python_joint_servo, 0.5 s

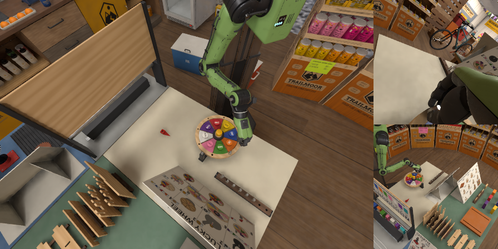R joints -17 12 126 -67 9, 399 -221 69, 8 -10 -99, 99 -5 9, 8, tips 16 37 124, 24 58 125, 6 62 126, -10 43 56. Torso joints 829. Base. Camera 630 -526 849, -46 9 -89, 31 95 -6
arm.servo_j([-0.299, 0.211, 2.193, -1.170, 0.157])
arm.gripper.move(0.008)
arm.move_thumb(0.016, 0.037, 0.124)
arm.move_index(0.024, 0.058, 0.125)
arm.move_middle(0.006, 0.062, 0.126)
arm.move_ring(-0.010, 0.043, 0.056)
torso.move(0.829)
base.move(0.000, 0.000, 0.000)

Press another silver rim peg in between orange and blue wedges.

arm.servo_j([-0.267, 0.234, 2.168, -1.181, 0.192])
arm.gripper.move(0.007)
arm.move_thumb(0.016, 0.038, 0.124)
arm.move_index(0.024, 0.056, 0.125)
arm.move_middle(0.006, 0.060, 0.126)
arm.move_ring(-0.011, 0.043, 0.055)
